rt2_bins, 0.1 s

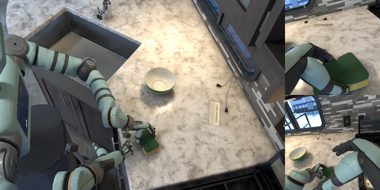R 372 -245 309, 6 81 -58, 99 -14 -9, 81, tips 13 -10 103, 18 89 104, 3 90 105. L 523 -120 22, 21 -47 -86, -91 -41 0, 48, tips 13 -4 104, 18 -64 106, 4 -65 105. Camera 370 -583 1010, 15 57 -81, 97 -22 2

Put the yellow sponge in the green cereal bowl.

0 128 128 128 128 128 128 0 128 128 128 128 128 128 128 128 128 139 132 128 128 128 128 150 128 128 128 128 128 128 128 128 128
